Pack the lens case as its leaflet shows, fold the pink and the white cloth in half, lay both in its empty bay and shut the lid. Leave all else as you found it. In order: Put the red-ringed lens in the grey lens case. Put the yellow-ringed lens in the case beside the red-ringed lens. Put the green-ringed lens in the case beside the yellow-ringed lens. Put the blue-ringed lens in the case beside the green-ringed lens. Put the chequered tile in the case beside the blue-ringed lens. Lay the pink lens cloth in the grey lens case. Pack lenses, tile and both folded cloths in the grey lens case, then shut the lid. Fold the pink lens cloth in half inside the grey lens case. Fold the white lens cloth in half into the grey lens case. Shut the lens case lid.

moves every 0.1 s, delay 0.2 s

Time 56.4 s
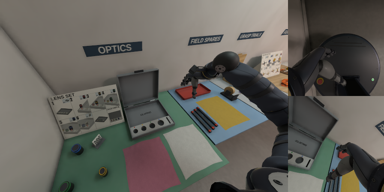C541 R560581359500600500479500598096t515488623i521606624m504606625r487607622l472604602e623568290 L474753233570566472540432439096t515512623i521394624m504394625r487393622l472395602e444633198 E488541

hold
E502510
E505532
E509555
E510563
E508549
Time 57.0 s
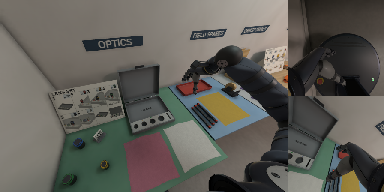C547 R563579359500600500480500598096t515488623i521606624m504606625r487607622l472604602e624566289 L474751235569566471539432438096t515512623i521394624m504394625r487393622l472395602e443631200 E489547

hold
hold
hold
hold
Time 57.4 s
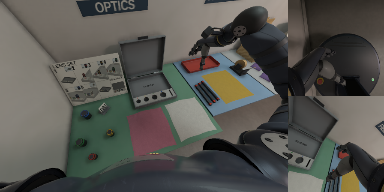C557 R566576360500600500483500599096t515488623i521606624m504606625r487607622l472604602e625563288 L474748238568566469537432437096t515512623i521394624m504394625r487393622l472395602e442627204 E491557

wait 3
B500500503
B499500510
B497500520
R499500500 B496500529
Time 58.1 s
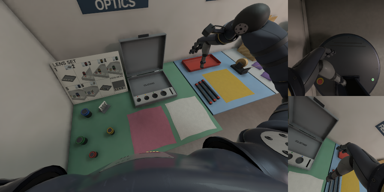C557 R566576360500600500483500599096t515488623i521606624m504606625r487607622l472604602e626563288 L474748238568566469537432437096t515512623i521394624m504394625r487393622l472395602e442627205 E491557

B496500538
B495500546
R499500501 B494500553
B493500559
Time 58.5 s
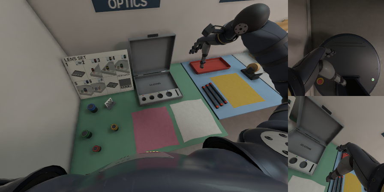C557 R566576360500600500483500599096t515488623i521606624m504606625r487607622l472604602e625563289 L474748238568566469537432437096t515512623i521394624m504394625r487393622l472395602e442627204 E491557

R499499500 B492500565
B491499571
B491499576
R499500500 B491499579
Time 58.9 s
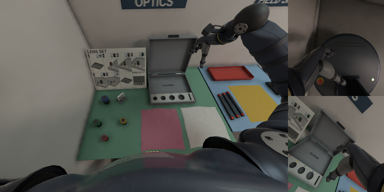C557 R566576360500600500483500599096t515488623i521606624m504606625r487607622l472604602e625563289 L474748238568566469537432437096t515512623i521394624m504394625r487393622l472395602e442627204 E491557

R499500500 B490499581
B490499583
B490499584
B490499583
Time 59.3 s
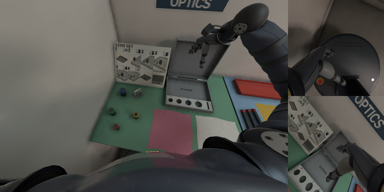C557 R566576360500600500483500599096t515488623i521606624m504606625r487607622l472604602e625563289 L474748238568566469537432437096t515512623i521394624m504394625r487393622l472395602e442627204 E491557

B490499582
B490499580
B490499577
B491499572
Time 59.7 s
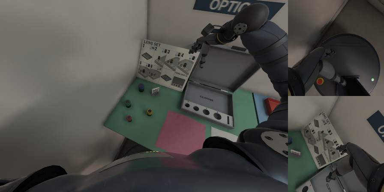C557 R566576360500600500483500599096t515488623i521606624m504606625r487607622l472604602e625563289 L474748238568566469537432437096t515512623i521394624m504394625r487393622l472395602e442627204 E491557

B492499567
B493500562
B494500556
B494500549
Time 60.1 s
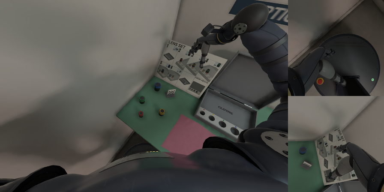C557 R566576360500600500483500599096t515488623i521606624m504606625r487607622l472604602e626563287 L474748238568566469537432437096t515512623i521394624m504394625r487393622l472395602e442627206 E491557

R501500499 B495500541
B496500532
B497500523
B498500515
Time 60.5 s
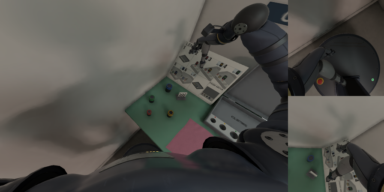C557 R566576360500600500483500599096t515488623i521606624m504606625r487607622l472604602e625563289 L474748238568566469537432437096t515512623i521394624m504394625r487393622l472395602e442627204 E491557

R501500500
B494500501
B483500499
R501499497 B471500499
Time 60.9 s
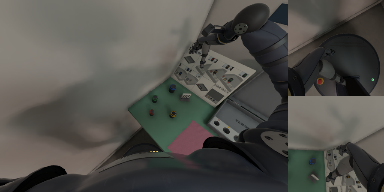C557 R566576360500600500483500599096t515488623i521606624m504606625r487607622l472604602e625563288 L475748238568566469537432437096t515512623i521394624m504394625r487393622l472395602e442627204 E491557

B460500499
B450500499
B442500500
B437500500
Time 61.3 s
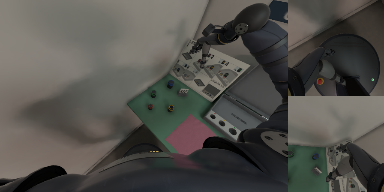C557 R566576360500600500483500599096t515488623i521606624m504606625r487607622l472604602e625563288 L474748238568566469537432437096t515512623i521394624m504394625r487393622l472395602e442627204 E491557

B434500500
B433500500
B435500500
B441500500
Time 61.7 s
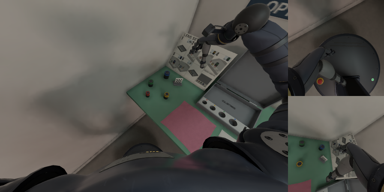C557 R566576360500600500483500599096t515488623i521606624m504606625r487607622l472604602e625563292 L474748238568566469537432437096t515512623i521394624m504394625r487393622l472395602e441627208 E491557

B448500500
B457500500
B467500500
B479500500
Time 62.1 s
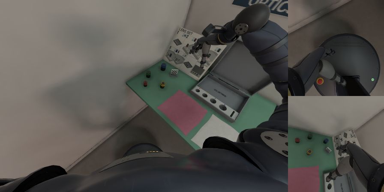C557 R566576360500600500483500599096t515488623i521606624m504606625r487607622l472604602e625563289 L474748239568566469537432437096t515512623i521394624m504394625r487393622l472395602e442627205 E491557

B491500500
hold
hold
hold
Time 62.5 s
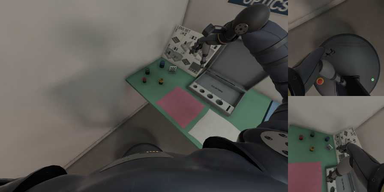C557 R566576360500600500483500599096t515488623i521606624m504606625r487607622l472604602e625563289 L474748239568566469537432437096t515512623i521394624m504394625r487393622l472395602e442627205 E491557

hold
hold
hold
hold
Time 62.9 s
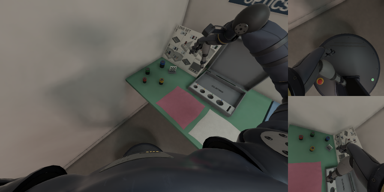C557 R566576360500600500483500599096t515488623i521606624m504606625r487607622l472604602e625563289 L474748239568566469537432437096t515512623i521394624m504394625r487393622l472395602e442627205 E491557

R500498500 L500498500
R500492499e500492500 L500492500e500492500
R500484500e500484500 L500484500e500484502
R500477500e500478500 L500477500e500478500
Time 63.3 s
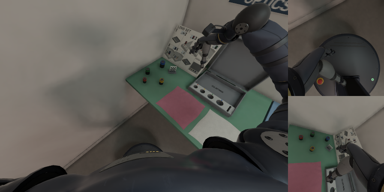C557 R566575360500600500483500599096t515488623i521606624m504606625r487607622l472604602e625564289 L474747238568566469537432437096t515512623i521394624m504394625r487393622l472395602e442628204 E491557

R499473500e499477502 L500473500e500476494
R500474500e499477502 L500474500e500477494
R500477500e500479501 L500477500e500478498
R500479500e500479500 L500479500e500479500
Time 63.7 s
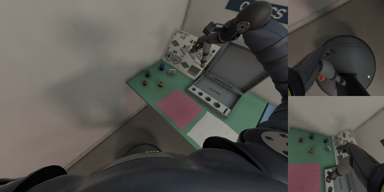C557 R566574360500600500483500599096t515488623i521606624m504606625r487607622l472604602e625563289 L474746238568566469537432437096t515512623i521394624m504394625r487393622l472395602e442627202 E491557

R500480500e500479500 L500479500e500479500
R500481500e500479499 L500480500e500480501
R500484500e501480497 L500485500e500481507
Re501486497 L500492500e500488509
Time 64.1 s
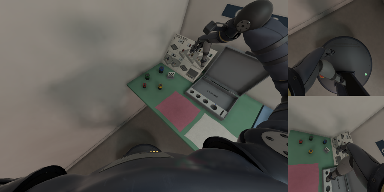C557 R566574360500600500483500599096t515488623i521606624m504606625r487607622l472604602e625563289 L474746238568566469537432437096t515512623i521394624m504394625r487393622l472395602e442627202 E491557

R500498500
hold
hold
hold
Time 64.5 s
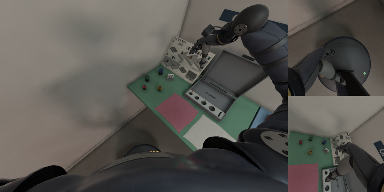C557 R566576360500600500483500599096t515488623i521606624m504606625r487607622l472604602e625563288 L474748238568566469537432437096t515512623i521394624m504394625r487393622l472395602e442627204 E491557

hold
L499499502
L497498507501501500500
L493495515503502500500
L489491524504503501500
